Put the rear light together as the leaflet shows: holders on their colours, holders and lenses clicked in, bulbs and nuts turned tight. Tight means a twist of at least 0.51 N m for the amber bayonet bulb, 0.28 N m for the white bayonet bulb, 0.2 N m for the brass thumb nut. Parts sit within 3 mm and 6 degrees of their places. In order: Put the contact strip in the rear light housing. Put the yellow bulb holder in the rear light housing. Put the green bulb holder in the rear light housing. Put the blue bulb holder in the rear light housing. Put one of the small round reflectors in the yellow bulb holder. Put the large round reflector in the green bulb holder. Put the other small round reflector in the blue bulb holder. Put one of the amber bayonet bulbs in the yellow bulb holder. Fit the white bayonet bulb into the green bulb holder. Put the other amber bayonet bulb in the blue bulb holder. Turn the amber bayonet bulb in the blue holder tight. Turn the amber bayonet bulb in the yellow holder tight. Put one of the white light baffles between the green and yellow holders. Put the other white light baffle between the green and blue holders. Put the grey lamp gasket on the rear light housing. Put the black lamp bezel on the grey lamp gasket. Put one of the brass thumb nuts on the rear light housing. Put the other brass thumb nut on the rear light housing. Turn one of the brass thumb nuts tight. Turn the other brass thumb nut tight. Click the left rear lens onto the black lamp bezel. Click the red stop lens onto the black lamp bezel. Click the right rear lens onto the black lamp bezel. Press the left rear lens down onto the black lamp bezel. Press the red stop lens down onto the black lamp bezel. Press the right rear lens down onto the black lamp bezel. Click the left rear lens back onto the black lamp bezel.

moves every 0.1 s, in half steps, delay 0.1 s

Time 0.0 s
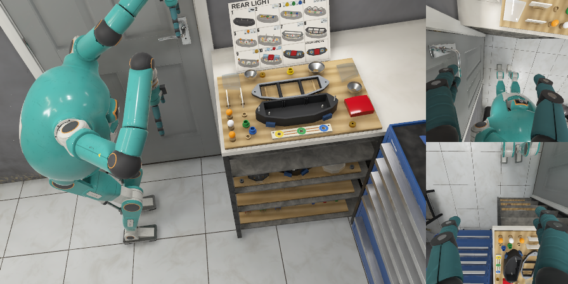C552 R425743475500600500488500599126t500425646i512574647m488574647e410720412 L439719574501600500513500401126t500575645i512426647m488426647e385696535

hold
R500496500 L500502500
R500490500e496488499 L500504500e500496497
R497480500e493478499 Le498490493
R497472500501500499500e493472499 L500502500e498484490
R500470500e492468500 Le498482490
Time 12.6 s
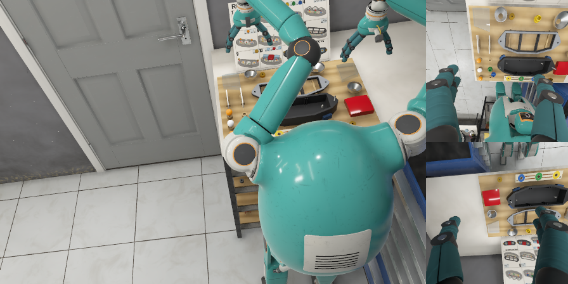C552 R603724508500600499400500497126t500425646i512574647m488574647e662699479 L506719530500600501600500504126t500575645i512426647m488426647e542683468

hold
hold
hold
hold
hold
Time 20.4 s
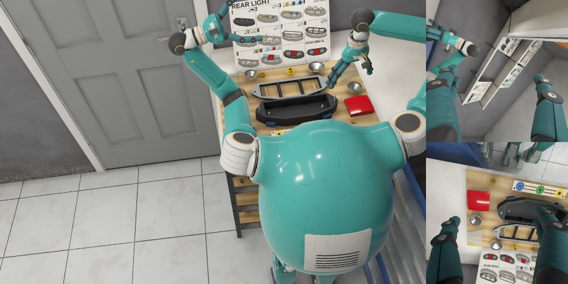C552 R593747505500600500404500473126t500425646i512574647m488574647e662704483 L508676509597482517476418552126t500575645i512426647m488426647e488753495

L565520492463504542500e446468502
L568522498482504543500e456462503
L567526502493504543500e465460503
L562528506499504542500e470456502
L556534511503502541500e472456501
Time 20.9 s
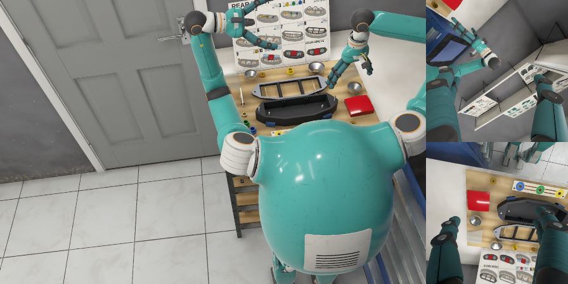C552 R593747505500600500404500473126t500425646i512574647m488574647e662704483 L525683508596525514506434575126t500575645i512426647m488426647e475744495

L547542514503502541500e473460499
L540546516501502540500e476460499
L532550519501500537500e476462497
L522552523500500535500e477464495
L514554524498498534500e479464494
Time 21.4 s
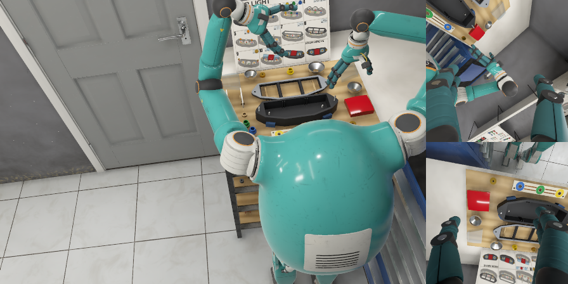C552 R593747505500600500404500473126t500425646i512574647m488574647e662704483 L538696512580559513532441574126t500575645i512426647m488426647e468733495

L504556525498496534500e477466492
L497556527497496533500e477468492
L488556527495494531500e478470491
L483556527495494528500e478472491
L478552526495494526500e480472489
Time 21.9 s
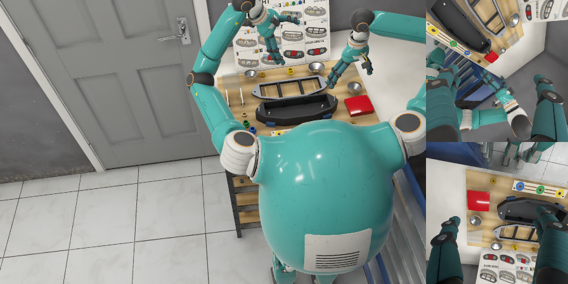C552 R593747505500600500404500473126t500425646i512574647m488574647e662704483 L538712519557581513546456577126t500575645i512426647m488426647e462724493

L473552526494492527500e481476491
L465546525495492526500e481474491
L463548525495492523500e480480489
L460542523495492520500e481480488
L460538520494492519500e484480488
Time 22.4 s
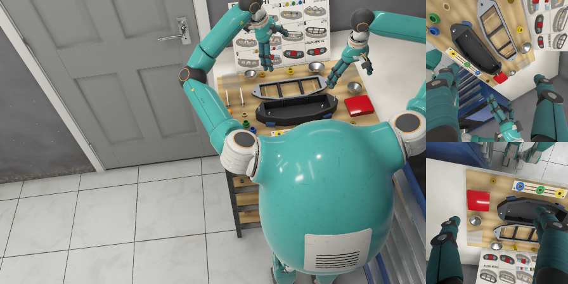C552 R593747505500600500404500473126t500425646i512574647m488574647e662704483 L529726527535593511549472582126t500575645i512426647m488426647e457717490

L458538518494492519500e484482488
L457536517495492517500e485484489
L455534516493492516500e485486489
L455530513495490514500e485486489
L458526510495492514500e487486491
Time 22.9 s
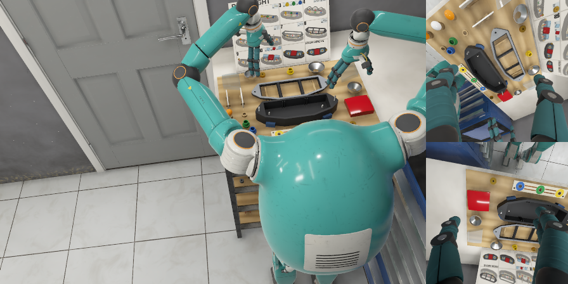C552 R593747505500600500404500473126t500425646i512574647m488574647e662704483 L517737532518598507546485587126t500575645i512426647m488426647e452713487

L459522508495494511500e490488490
L462522508495494511500e490490490
L463518507496492510500e490488490
L468520505495494509500e490494493
L470512505496494507500e493494493
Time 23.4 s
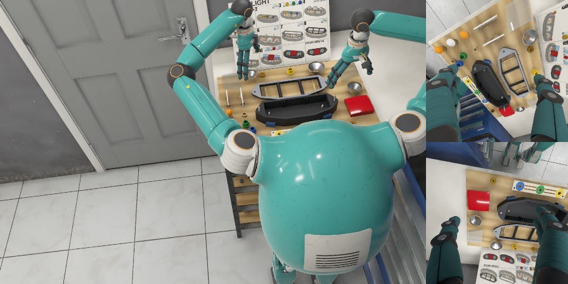C552 R593747505500600500404500473126t500425646i512574647m488574647e662704483 L505743534507600503541494591126t500575645i512426647m488426647e449710484

L473512502497494506500e493494493
L477510501499496504500e493494493
L482510502499498504500e496498496
L486506503499498504500e497496497
L490504502
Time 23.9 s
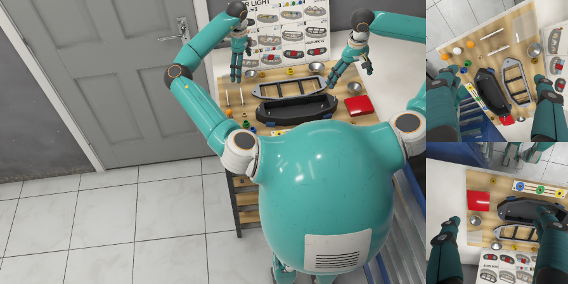C552 R593747505500600500404500473126t500425646i512574647m488574647e662704483 L498746535502600501537499593126t500575645i512426647m488426647e447708483

L494504500499498501500
hold
hold
hold
R487512491500518500500
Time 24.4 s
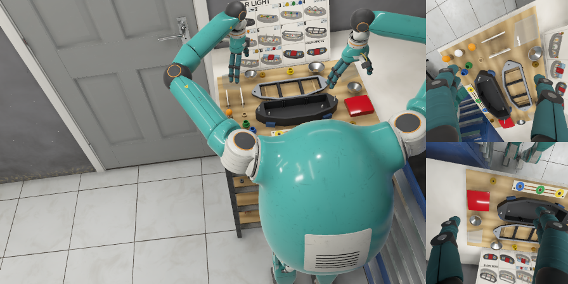C552 R593747505500600500404500473126t500425646i512574647m488574647e662704483 L497747535500600500536500593126t500575645i512426647m488426647e447708483

R470526480500538500500
R454538468500556503500
R442544459500570503500e471496522
R438550455500578503500
R436552454500582503500
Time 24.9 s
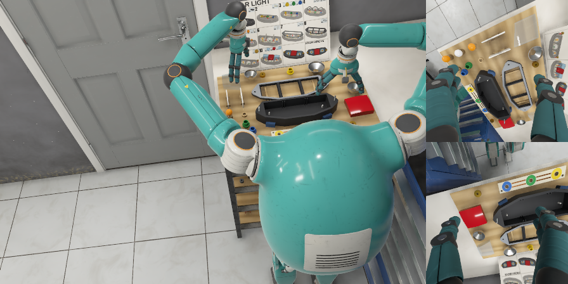C552 R581756497499600501402499520126t500425646i512574647m488574647e656704487 L497747535500600500536500593126t500575645i512426647m488426647e447708483

R436552454500582506500
R436550454502582504500
R435552453500582503500
R435552453500582503500
R436552454503582503500
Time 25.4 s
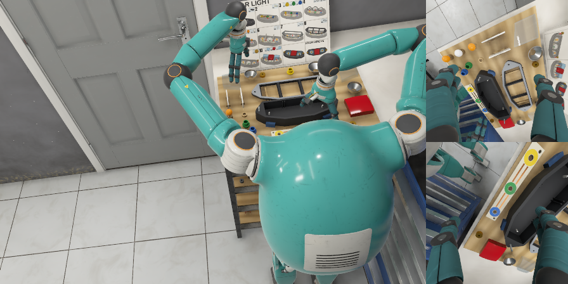C552 R564770484498600503444496583126t500425646i512574647m488574647e639706496 L497747535500600500536500593126t500575645i512426647m488426647e447708483

R441550458503576503500e410508523
R456546467501556501500
R474540481500534503500
R491526492499518501500
R499508499
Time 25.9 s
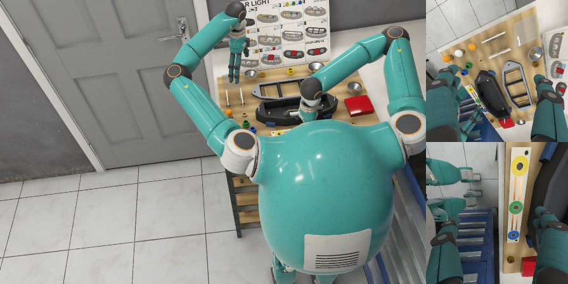C552 R552783476500600506493494600126t500425646i512574647m488574647e619710502 L497747535500600500536500593126t500575645i512426647m488426647e447708482

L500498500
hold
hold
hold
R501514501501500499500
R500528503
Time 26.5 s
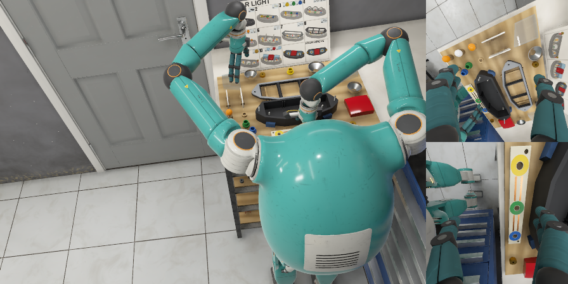C552 R552783476500600506494494600126t500425646i512574647m488574647e618710502 L497747535500600500536500593126t500575645i512426647m488426647e447708482

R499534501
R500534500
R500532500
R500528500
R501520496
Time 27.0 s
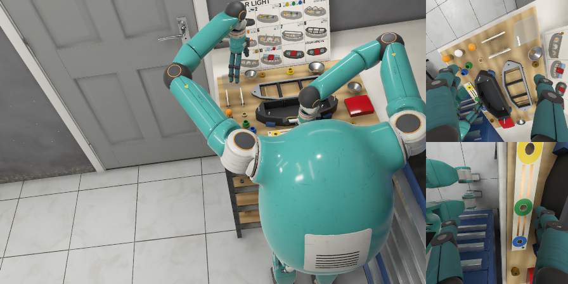C552 R552793476501600506494494600126t500425646i512574647m488574647e617716503 L497747535500600500536500593126t500575645i512426647m488426647e447708482

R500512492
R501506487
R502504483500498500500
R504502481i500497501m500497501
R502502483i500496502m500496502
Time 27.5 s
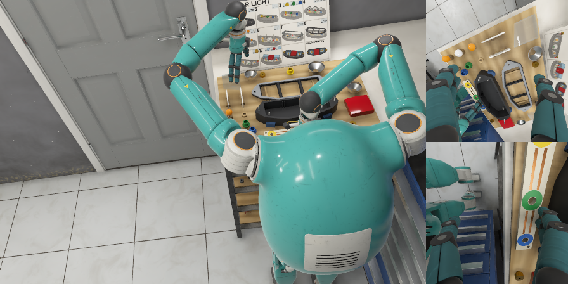C552 R552795474500600508493492599126t500425646i512577645m488577645e615718504 L497747535500600500536500593126t500575645i512426647m488426647e447708482

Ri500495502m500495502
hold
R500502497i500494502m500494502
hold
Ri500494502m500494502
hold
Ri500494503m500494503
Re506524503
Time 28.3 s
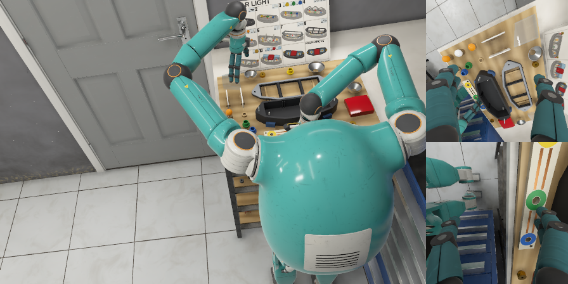C552 R552794472500600508493492599126t500425645i512575646m488575646e614718504 L497747535500600500536500593126t500575645i512426647m488426647e447708482

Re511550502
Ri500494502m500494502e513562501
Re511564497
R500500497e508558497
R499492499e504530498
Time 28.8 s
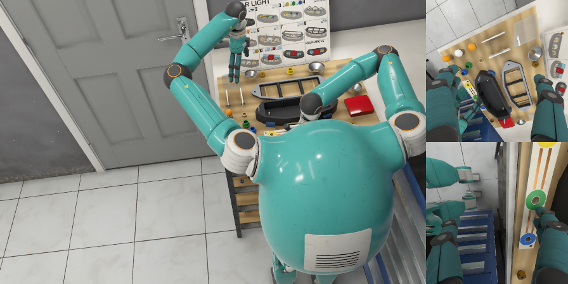C552 R552794472500600508493492599126t500425646i512574647m488574647e616729504 L497747535500600500536500593126t500575645i512426647m488426647e447708482

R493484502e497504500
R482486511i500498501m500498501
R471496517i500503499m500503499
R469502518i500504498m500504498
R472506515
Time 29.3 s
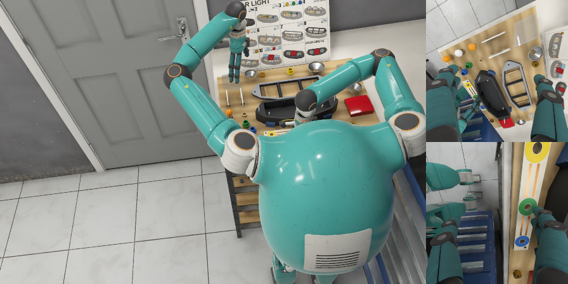C552 R547792474501600507493493600126t500425646i512571648m488571648e614732504 L497747535500600500536500593126t500575645i512426647m488426647e447708482

R485512508i500502499m500502499
R496514502
R500510497i500501500m500501500
R501506493
R501504487
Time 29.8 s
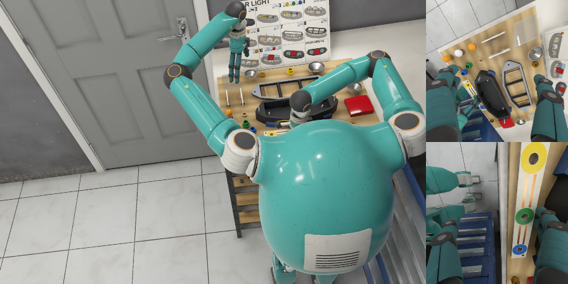C552 R545795476501600507493493600126t500425645i512575646m488574646e611734504 L497747535500600500536500593126t500575645i512426647m488426647e447708482

R502502483
R502500480
R502500483i500497501m500498501
R501502490m500497501
Ri500496501
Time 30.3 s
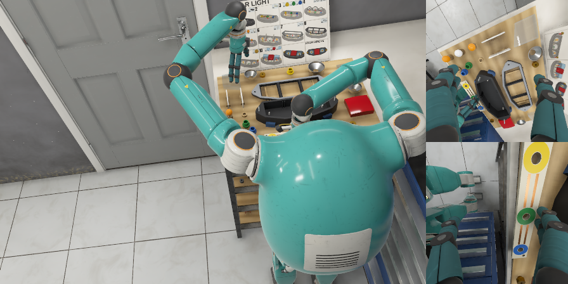C552 R545795472500600507493493599126t500425645i512576646m488575646e610734504 L497747535500600500536500593126t500575645i512426647m488426647e447708482

Ri500496502m500497501
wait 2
R500500503497500500500t500505500i500497501m500498501
R500498508496500502500t500512500i500498500
R500498511t500512500i500499500m500499500
R500500511t500510500
